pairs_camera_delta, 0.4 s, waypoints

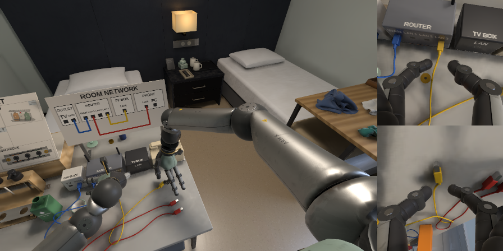R -117 237 788, -21 87 44, 78 42 -47, 22, tips 0 -21 145, 23 102 129, 0 19 147, -23 102 129. L -291 208 706, -29 9 95, 92 -25 30, 21, tips 0 20 145, 23 -103 129, 0 -19 147, -23 -102 129. Base. Camera 1541, 0 -74 -68

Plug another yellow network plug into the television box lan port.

R: position x=-1 y=+25 z=+29 rotation rx=+0.3 ry=-1.0 rz=-1.0 grip=-1 thumb thumb_x=+0 thumb_y=+1 thumb_z=+0 index index_x=+0 index_y=+0 index_z=+0 middle middle_x=+0 middle_y=-1 middle_z=+0 ring ring_x=+0 ring_y=+0 ring_z=+0 | L: position x=+0 y=+0 z=+0 grip=-1 thumb thumb_x=+0 thumb_y=+0 thumb_z=+0 index index_x=+0 index_y=+0 index_z=+0 middle middle_x=+0 middle_y=+0 middle_z=+0 ring ring_x=+0 ring_y=+0 ring_z=+0 | base forward=+0 left=+0 turn_left=+0.0
